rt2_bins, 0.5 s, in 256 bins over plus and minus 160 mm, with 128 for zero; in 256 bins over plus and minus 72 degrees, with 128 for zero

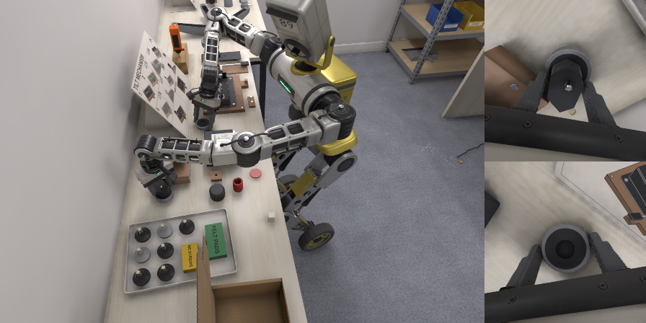R 375 -202 17, 31 20 -93, 55 -83 1, 68. L 614 75 39, 2 -6 -100, 95 30 0, 52. Base. Camera 575 766 893, -23 -61 -76, -92 38 -3

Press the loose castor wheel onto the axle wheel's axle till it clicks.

0 128 128 133 128 128 128 129 128 128 141 128 128 128 116 128 128 128
